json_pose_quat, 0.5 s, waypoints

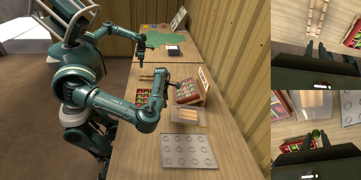R 476 -128 110, 16 -6 -99, -26 -97 1, 32. L 419 297 140, -1 -1 -100, -24 -97 1, 20. Base. Camera 224 -758 746, 10 78 -62, 99 -16 -4
{"right": {"position": [0.476, -0.128, 0.110], "rotation": [0.018, 0.988, -0.128, 0.083], "gripper": 0.032}, "left": {"position": [0.419, 0.297, 0.140], "rotation": [0.003, 0.992, -0.123, -0.003], "gripper": 0.020}, "base": [0.000, 0.000, 0.000]}

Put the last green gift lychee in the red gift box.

{"right": {"position": [0.437, -0.025, 0.094], "rotation": [0.017, 0.988, -0.127, 0.083], "gripper": 0.030}}
